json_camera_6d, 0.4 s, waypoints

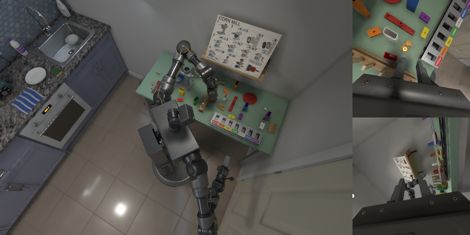R 374 293 1323, 34 -93 10, 2 11 99, 34. L 324 -164 1467, 42 49 76, -20 87 -45, 28. Base. Camera 1489, -5 -38 -92
{"right": {"position": [0.374, 0.293, 1.323], "rotation": [0.939, 0.340, -0.056, 0.019, 0.112, 0.994], "gripper": 0.034}, "left": {"position": [0.324, -0.164, 1.467], "rotation": [0.884, -0.043, -0.465, -0.195, 0.870, -0.452], "gripper": 0.028}, "base": [0.000, 0.000, 0.000]}

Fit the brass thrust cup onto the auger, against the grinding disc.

{"right": {"position": [0.374, 0.293, 1.323], "rotation": [0.939, 0.340, -0.056, 0.019, 0.112, 0.994], "gripper": 0.034}, "left": {"position": [0.354, -0.202, 1.516], "rotation": [0.877, -0.337, -0.343, 0.191, 0.899, -0.394], "gripper": 0.031}, "base": [0.000, 0.000, 0.000]}
